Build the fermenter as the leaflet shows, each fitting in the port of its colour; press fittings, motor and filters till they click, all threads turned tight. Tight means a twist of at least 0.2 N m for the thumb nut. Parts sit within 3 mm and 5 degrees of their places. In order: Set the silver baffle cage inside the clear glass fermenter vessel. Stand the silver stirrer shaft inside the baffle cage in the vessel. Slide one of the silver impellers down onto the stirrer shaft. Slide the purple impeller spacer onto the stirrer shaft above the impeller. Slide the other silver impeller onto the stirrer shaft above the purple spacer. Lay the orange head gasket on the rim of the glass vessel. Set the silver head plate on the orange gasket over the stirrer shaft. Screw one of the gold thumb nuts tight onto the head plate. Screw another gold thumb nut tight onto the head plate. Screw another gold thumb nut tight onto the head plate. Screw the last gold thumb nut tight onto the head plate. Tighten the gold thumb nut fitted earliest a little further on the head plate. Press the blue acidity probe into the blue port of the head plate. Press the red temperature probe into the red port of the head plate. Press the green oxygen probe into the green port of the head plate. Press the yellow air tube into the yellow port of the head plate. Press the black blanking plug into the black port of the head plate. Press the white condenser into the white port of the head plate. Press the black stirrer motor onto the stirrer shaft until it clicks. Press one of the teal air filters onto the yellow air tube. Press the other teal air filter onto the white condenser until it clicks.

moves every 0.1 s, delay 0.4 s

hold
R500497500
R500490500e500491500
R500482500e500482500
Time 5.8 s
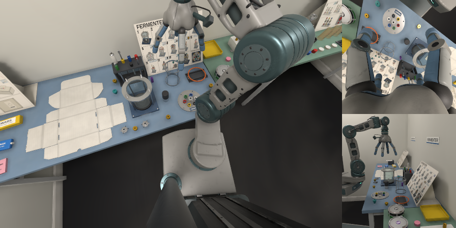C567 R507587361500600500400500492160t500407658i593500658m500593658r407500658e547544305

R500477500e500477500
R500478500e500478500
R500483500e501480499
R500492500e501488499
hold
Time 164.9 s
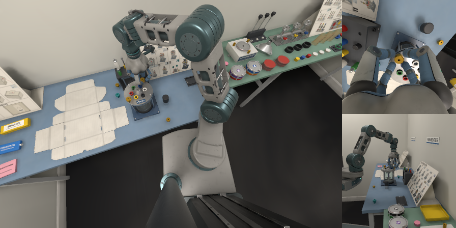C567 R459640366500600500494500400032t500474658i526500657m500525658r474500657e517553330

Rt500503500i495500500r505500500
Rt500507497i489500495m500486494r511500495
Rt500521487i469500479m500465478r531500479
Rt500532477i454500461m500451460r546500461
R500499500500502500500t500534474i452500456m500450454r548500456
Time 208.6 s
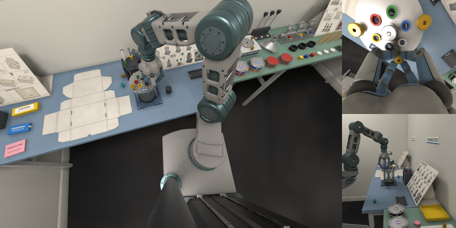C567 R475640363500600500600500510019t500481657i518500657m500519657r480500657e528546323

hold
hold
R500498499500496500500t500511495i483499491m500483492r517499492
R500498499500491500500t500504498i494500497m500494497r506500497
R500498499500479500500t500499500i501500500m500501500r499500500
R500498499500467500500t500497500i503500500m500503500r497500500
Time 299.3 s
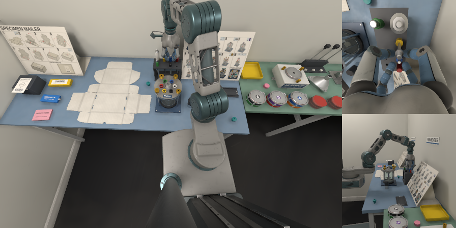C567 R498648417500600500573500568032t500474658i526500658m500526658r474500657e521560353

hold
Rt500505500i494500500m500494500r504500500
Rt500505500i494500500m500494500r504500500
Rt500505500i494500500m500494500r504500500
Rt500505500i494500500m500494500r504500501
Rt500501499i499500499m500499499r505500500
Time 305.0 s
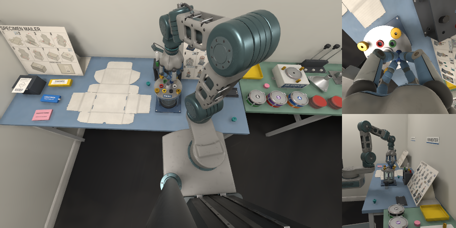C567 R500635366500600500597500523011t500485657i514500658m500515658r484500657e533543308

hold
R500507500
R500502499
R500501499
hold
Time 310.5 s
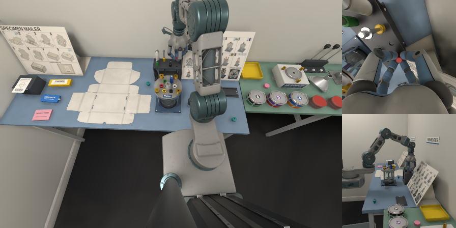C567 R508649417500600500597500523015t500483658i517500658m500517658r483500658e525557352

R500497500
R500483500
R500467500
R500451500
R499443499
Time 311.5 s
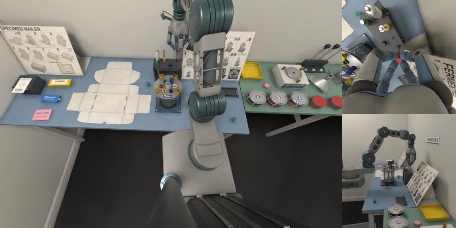C567 R508627417500600501597500523013t500484656i516500658m500516657r485500658e526554347

R477475444500486499500e504487457
R477477444499485500500e505491459
R478477445499484500500
R479477446499484500500
R479480447499485499500
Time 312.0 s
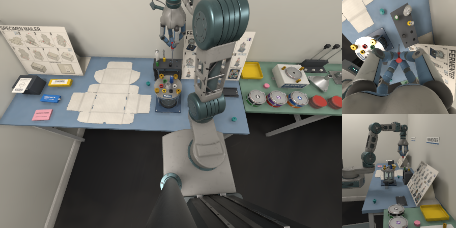C567 R500607395500600501594500535013t500484656i516500658m500516657r485500658e527546330

R482490453499486499500
R485503463499487500500
R491515478499490500500
R496521491499494500500
R499515498
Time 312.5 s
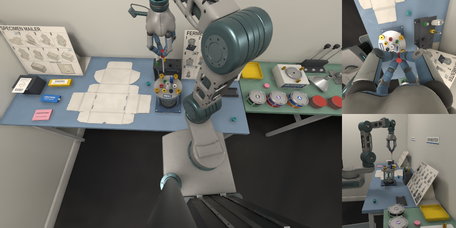C567 R489596367500600501581500559013t500484656i516500658m500516657r485500658e530543310

R500505499500499500500
R500500500
hold
hold
R501512501
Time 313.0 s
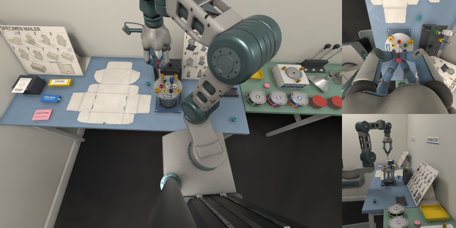C567 R486603358500600500573500569013t500484656i516500658m500516657r485500658e533544304

R501524502
R501526502
R501519501
R501510499
hold
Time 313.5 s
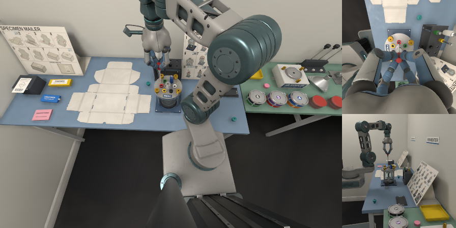C567 R486606359500600500572500569013t500484656i516500658m500516657r485500658e533544304

hold
hold
R499511500t500512494i478500487m500479488r523500486
R499524500t500520489i466500477m500468478r534500476
R499531500t500523486i462500472m500464473r538500471
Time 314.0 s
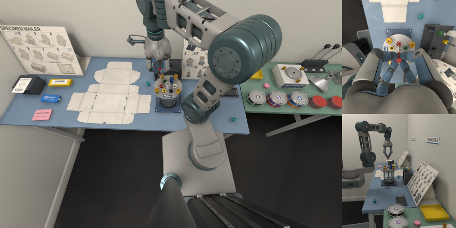C567 R486613359500600500573500569013t500484656i516500658m500516657r485500658e533544304

R500532500
R500532499
R500530499
R499524499
R500519500
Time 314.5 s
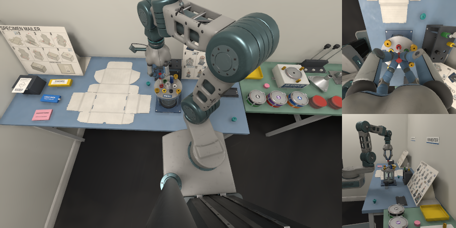C567 R486623359500600500573500569011t500485656i515500657m500515657r485500657e532544305

R500513500
R500510500
R500509500
R500512500t500523485r537500472
R499512500
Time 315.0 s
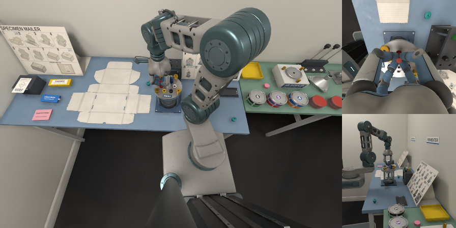C567 R485636359500600500573500569011t500485656i515500657m500515657r485500657e529543308

R499511500
R499506500
R499501500
R499500500
hold
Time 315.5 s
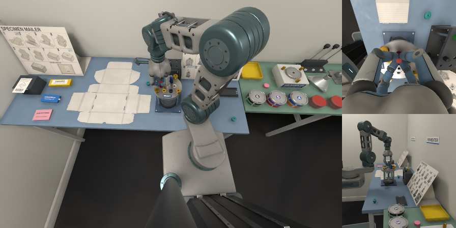C567 R485637359499600501573500569011t500485656i515500657m500515656r486500657e529543309

hold
R500500500
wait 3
Rt500520488i468500477m500469478r532500477
Rt500509495i485500492m500486492r515500492
R499500500t500499500i501500500m500501500r499500500
Rt500497500i503500500m500503500r497500500
hold
hold
Rt500501500
hold
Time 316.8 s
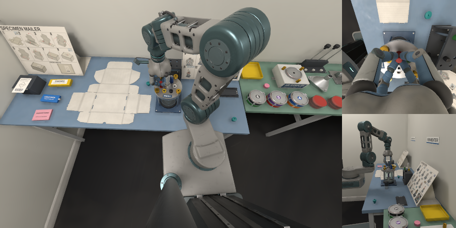C567 R485637359500600500573500569013t500484656i516500657m500516657r484500657e529543309

R500499500m500499500
R500486500
R500470502
R497468519500502500500i501500500m500500499r499500500
R493478541499506500500t500499501i502500500m500502500r498500500
R490492558499509499500t500498501
R489501565500511499500t500497501m500502501
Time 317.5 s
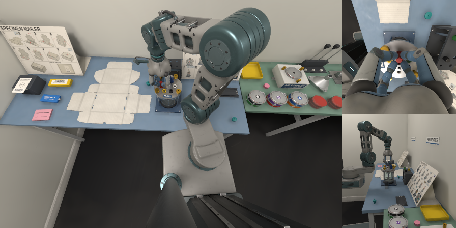C567 R485635359500600500573500569017t500483656i518500657m500518657r482500657e530543308

R489505565501512500500r499500500
R489507565501511500500
R491511558501511500500
R492515548501512500500
R495519530501509501500
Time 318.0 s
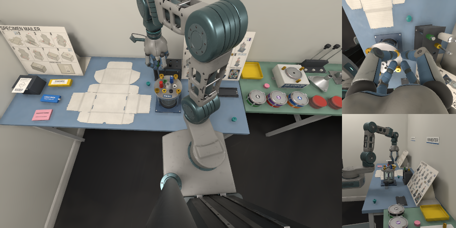C567 R481625380500600499580500560019t500481657i520500657m500519657r480500657e520545322

R498523514
R500518504
R500508500
hold
hold
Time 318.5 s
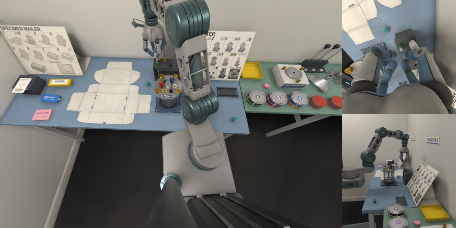C567 R477631406500600499590500544021t500480657i520500657m500520657r480500657e510555343

R500514500t500499500i501500500m500501500r499500500
R500528500
R501531500
R501524500m500501500
R500514500
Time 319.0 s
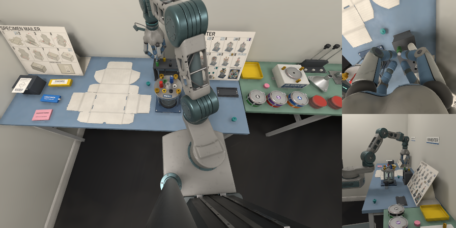C567 R476636407500600500590500543021t500480657i520500657m500520657r480500657e509556345

hold
hold
hold
Rt500504500i496500500m500495500r505500500
hold
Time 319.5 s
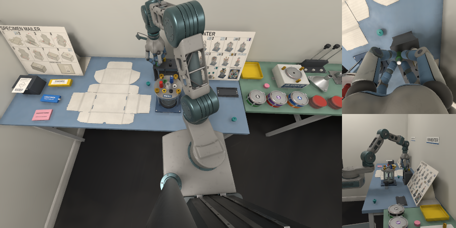C567 R476648407500600500590500543024t500479657i521500657m500521657r479500657e508558347

Rt500504500i496500500m500495500
Rt500505500i495500500m500495500r505500500
Rt500501500i499500500m500499500r501500500
Rt500502498i495500497m500495497r505500497
Rt500505496i491500494m500490494r510500494
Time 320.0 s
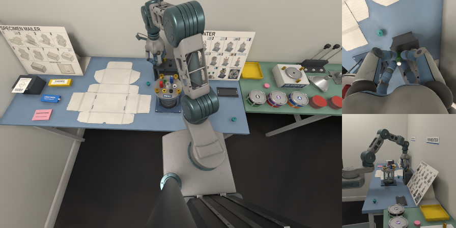C567 R476648407500600500590500543018t500482657i519500657m500518657r482500657e508558347

Rt500507496i488500493m500487493r512500493
R501497500r511500494
R500483500i489500495
R500466500
R500449500
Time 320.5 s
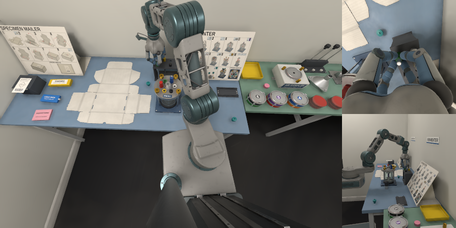C567 R476648407500600500590500543014t500483657i517500657m500516657r484500657e508558347

R500440499
R501437497
R503438492
R508446477
R513454462
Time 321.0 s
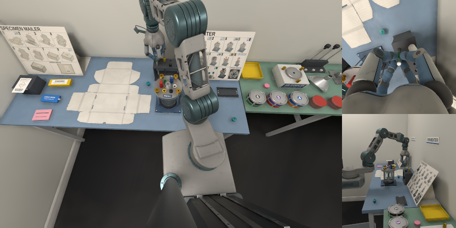C567 R476635407499600500590500543013t500484656i516500657m500516657r484500657e509555345

R516460452500499499500
R516464449e522484458
R517467449
R517470450
R515480454499499500500
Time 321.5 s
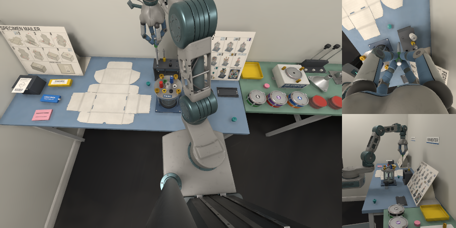C567 R480606398500600501590500543013t500484656i516500657m500516657r484500657e513549334

R512493462
R508509477
R503518490
R500515498
hold
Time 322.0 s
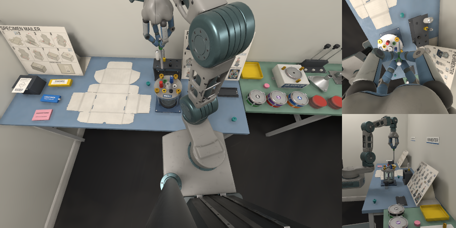C567 R488590373500600501590500545013t500484656i516500657m500516657r484500657e525543312

hold
hold
R501509501
R501519501
R501523500499500500500
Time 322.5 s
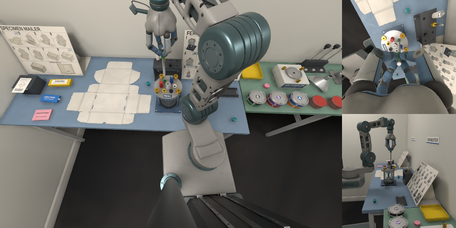C567 R490595366500600500589500545013t500484656i516500657m500516657r484500657e528543306

R501522500
R501518500
R501512500
R500506500
hold
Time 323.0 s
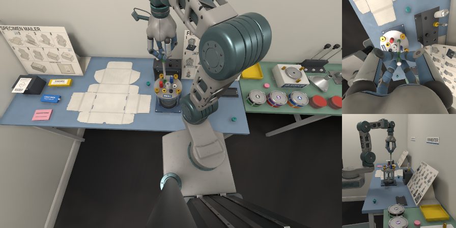C567 R491601366500600500589500545013t500484656i516500657m500516657r484500657e529543306

hold
hold
R500514499
R500529499t500512494i480500489m500479488r520500489
R500537500t500520488i469500479m500468478r531500479
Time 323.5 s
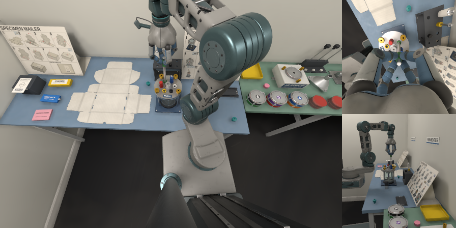C567 R491607367500600499589500545013t500484656i516500657m500516657r484500657e529543306

R500538500501500500500t500523486i465500475m500464474r535500475
R500538499
R500536499i465500474m500465473
R500530499
R500523500
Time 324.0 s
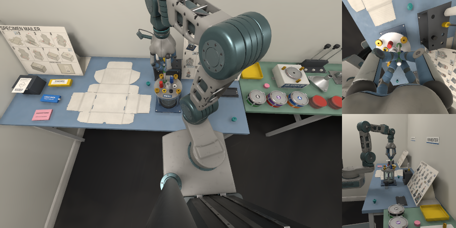C567 R491619367500600499589500545011t500485656i516500656m500515657r485500656e529543306

R500516500
R500511500
R501510499
R500513500
hold
